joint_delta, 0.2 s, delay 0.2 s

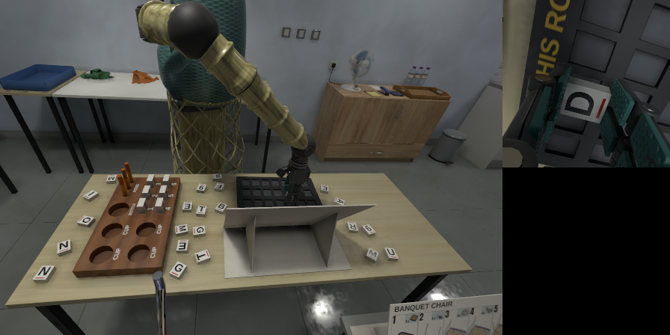R joints 98 0 46 91 -80 -46 14, 657 157 68, 0 1 -100, -94 34 1, 41. Torso joints 831. Base. Camera 1206 -333 705, -71 38 -59, 41 91 9

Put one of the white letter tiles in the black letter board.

R489491494485495508500490 B500500500
